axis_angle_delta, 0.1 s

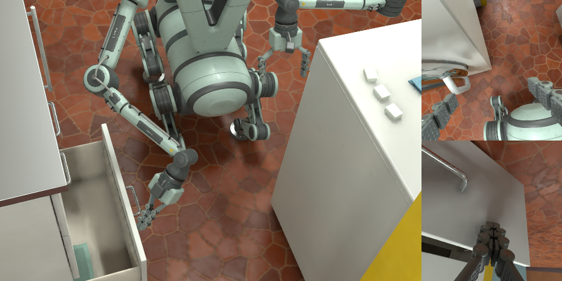R 678 -351 371, 30 -56 -77, 87 49 -2, 0. L 413 130 593, 34 0 -94, 0 -100 0, 116. Camera 1499 -486 1964, -54 21 -81, 26 96 7

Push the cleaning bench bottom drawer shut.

right position: 0.2 -5.8 0.0; rotation: -0.32 -0.15 -0.93 8.6; gripper: 0.0
left position: 0.0 0.0 0.0
